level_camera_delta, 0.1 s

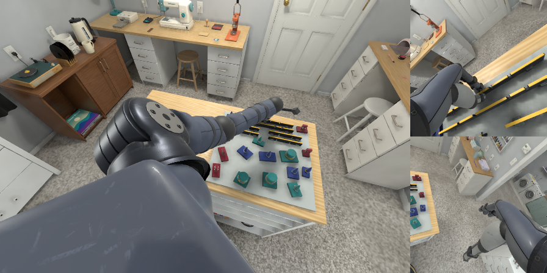R 447 238 37, 0 100 0, 88 0 47, 96, tips 15 -12 123, 21 106 124, 4 106 125, -13 107 122, -28 104 102. L 339 683 612, 0 100 -1, -28 -1 -96, 1, tips 15 -36 125, 23 -51 126, 6 -53 125, -10 -40 66, -22 -39 59. Base. Head 62 54. Camera 1574, 0 81 58, 100 0 0

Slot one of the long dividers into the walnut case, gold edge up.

R500500500 L500499500500500500499t501492497i500502499m500500499r500500497l501500497 B500500500 E500500
